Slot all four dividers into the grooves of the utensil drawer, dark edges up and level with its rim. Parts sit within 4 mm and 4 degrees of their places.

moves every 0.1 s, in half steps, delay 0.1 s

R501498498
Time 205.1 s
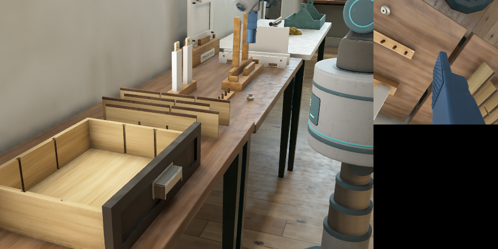C520 R560569642500600500485500401090e614438601

B501503500
B503510500
B505520500
B508530500
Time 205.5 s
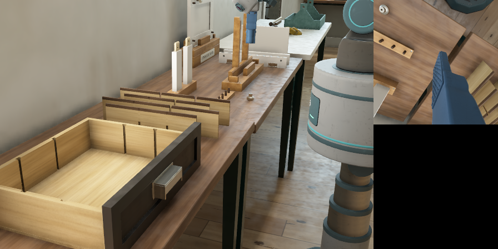C520 R558569639500600500485500401090e612438597

B510539500
B513547500
B514554500
B516559499
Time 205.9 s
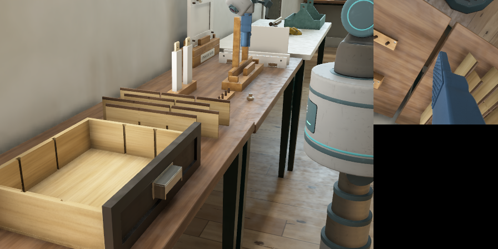C520 R550569620500600500485500401090e604438578

B517563499
B518565500
B517566500
B517565500
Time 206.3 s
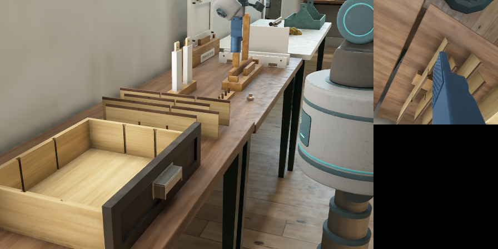C520 R539569594500600500484500401090e592438552

B517563500
B516559500
B514553500
B512546500
